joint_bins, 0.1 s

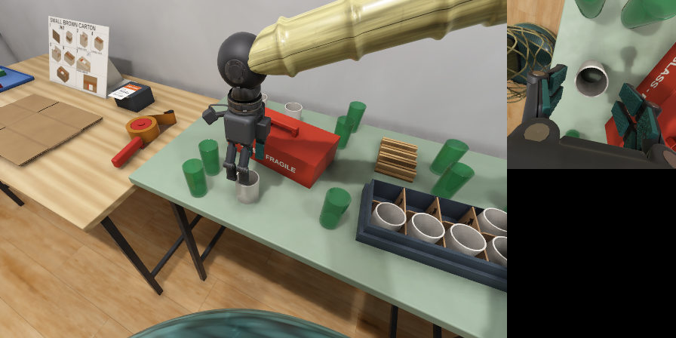R joints 128 14 71 116 -58 -68 7, 514 143 113, 0 0 -100, 99 -14 0, 78. Torso joints 466. Base. Camera 129 21 498, 69 19 -70, 26 -96 0

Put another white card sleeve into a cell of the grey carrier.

127 128 127 129 127 129 128 177 128 128 128 128
